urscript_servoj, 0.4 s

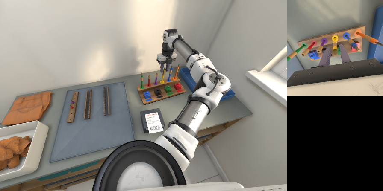R joints 52 93 -87 68 91 -94 1, 846 -193 983, 1 -1 -100, 27 -96 1, 28. Torso joints 678. Base. Camera 246 -6 1463, 62 -5 -78, -7 -100 0
servoj([0.9019, 1.6251, -1.5162, 1.1874, 1.5932, -1.6383, 0.0178])
rq_move(190)
set_torso([0.678])
set_base([0.000, 0.000, 0.0000])

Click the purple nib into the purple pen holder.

servoj([0.8883, 1.7071, -1.4896, 1.2118, 1.6628, -1.6911, 0.0212])
